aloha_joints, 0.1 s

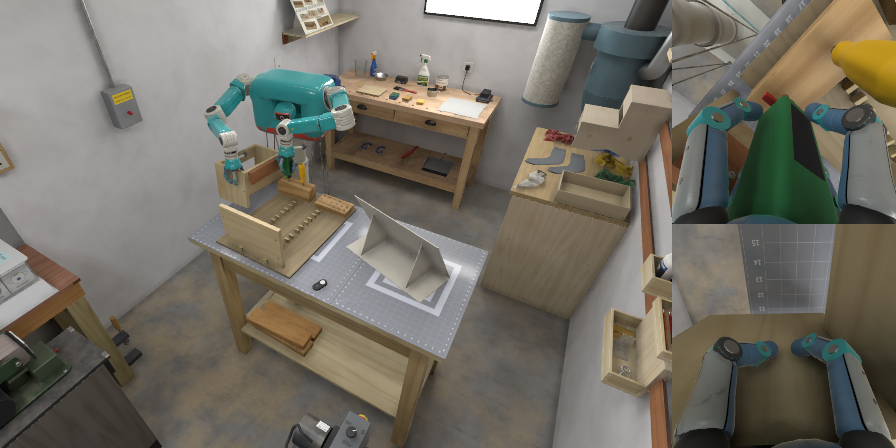R joints 77 16 -60 58 70 -90 17, 558 -46 1114, 7 2 -100, 81 59 7, 21, tips 0 -17 121, 18 0 122, 0 18 123, -19 0 122. L joints 88 50 -89 120 88 -72 -8, 366 136 1125, 2 -3 -100, 11 99 -2, 54, tips 0 34 122, 34 0 123, 0 -33 123, -33 0 123. Torso joints 650. Base. Camera 1813 994 2123, -72 -29 -63, -38 93 0
[1.533, 0.869, -1.549, 2.101, 1.534, -1.261, -0.141, 0.43, 0.000, 0.034, 0.122, 0.034, 0.000, 0.123, 0.000, -0.033, 0.123, -0.033, 0.000, 0.123, 1.340, 0.282, -1.049, 1.015, 1.220, -1.571, 0.297, 0.17, 0.000, -0.017, 0.121, 0.018, 0.000, 0.122, 0.000, 0.018, 0.123, -0.019, 0.000, 0.122, 0.650, 0.000, 0.000, 0.000]

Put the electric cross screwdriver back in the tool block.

[1.533, 0.869, -1.549, 2.103, 1.533, -1.261, -0.139, 0.44, 0.000, 0.035, 0.123, 0.034, 0.000, 0.123, 0.000, -0.034, 0.123, -0.034, 0.000, 0.123, 1.338, 0.276, -1.040, 0.991, 1.236, -1.575, 0.277, 0.05, 0.001, 0.013, 0.096, -0.022, -0.006, 0.079, 0.007, -0.013, 0.102, 0.016, -0.009, 0.097, 0.650, 0.000, 0.000, 0.000]
